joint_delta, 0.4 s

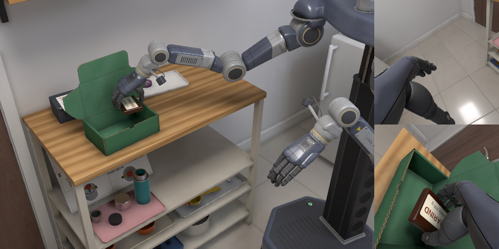R joints 15 69 -13 40 6 -69 -12, 738 -347 121, 0 -24 -97, 100 2 0, 70, tips 15 6 125, 21 91 126, 4 91 125, -13 87 121, -28 89 109. L joints 65 38 -60 128 36 -98 36, 430 221 136, 7 -22 -97, -99 -15 -3, 96, tips 15 12 123, 21 -106 124, 4 -106 125, -13 -107 122, -28 -104 102. Torso joints 577. Base. Camera 1066 1001 994, -31 -75 -58, -92 40 -2

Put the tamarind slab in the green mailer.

R496506502463498542506485t500515499i500491501m500496499r500499500l500500500 B500500500
